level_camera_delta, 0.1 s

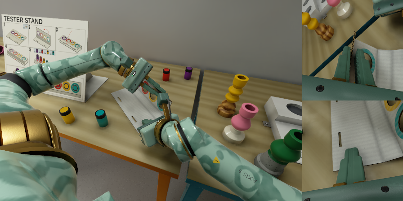R -17 376 315, -43 58 69, 84 -1 54, 0. L 32 302 384, 80 48 -36, -60 71 -37, 9. Base. Head 49 41. Camera 394, 0 66 75, 100 0 0

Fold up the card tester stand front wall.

R502519502495501498500 L499503506491500517513 B500500500
